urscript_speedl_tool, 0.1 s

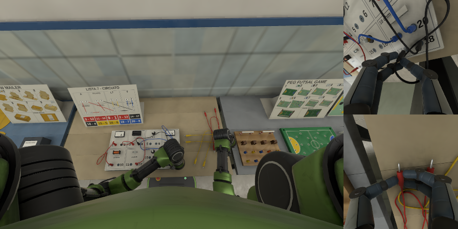R 342 905 221, 0 100 -5, -100 0 1, 8, tips 0 -13 129, 12 12 130, -12 12 131. L -22 815 111, -38 92 6, 77 35 -54, 0, tips 0 7 144, 12 -14 148, -12 0 143. Base. Head 0 62. Camera 905, 0 88 47, 100 0 0

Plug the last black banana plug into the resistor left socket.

speedl(in_tool([0.003, 0.003, 0.005, 0.00, 0.00, 0.00]), a=5) # right
rq_move(244) # right
set_thumb([0.000, 0.000, 0.000]) # right
set_index([0.000, 0.000, 0.000]) # right
set_middle([0.000, 0.000, 0.000]) # right
speedl(in_tool([-0.001, 0.010, 0.033, 0.00, 0.00, 0.00]), a=5) # left
rq_move(255) # left
set_thumb([0.000, 0.000, 0.000]) # left
set_index([0.000, 0.000, 0.000]) # left
set_middle([0.000, 0.000, 0.000]) # left
set_base([0.000, 0.000, 0.00])
set_head([0.00, 0.00])
